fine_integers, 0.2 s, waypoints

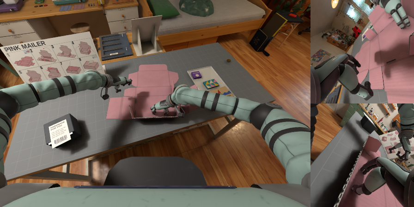R 412 -25 14, 0 0 -100, 13 99 0, 44, tips 12 12 104, 17 70 105, 3 67 104. L 545 174 73, 22 -8 -97, -55 81 -20, 31, tips 13 -9 91, 13 -70 91, 5 -37 62. Base. Head 0 55. Camera 80 1 626, 55 0 -84, 0 -100 0
41232,-2506,1435,2123,31309,30,4394,1223,1224,10384,1709,7037,10490,348,6720,10447,54539,17362,7261,-8813,28087,-2188,3134,1294,-919,9110,1268,-6952,9145,504,-3676,6218,0,0,0,17,9586

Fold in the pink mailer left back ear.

41101,-2748,414,2086,31329,-95,4399,1323,1125,10484,1785,6751,10510,348,6920,10547,57191,18422,3781,-8484,27944,-2316,3137,1299,-913,9112,1258,-7011,9193,578,-3682,6268,0,4,0,14,9585
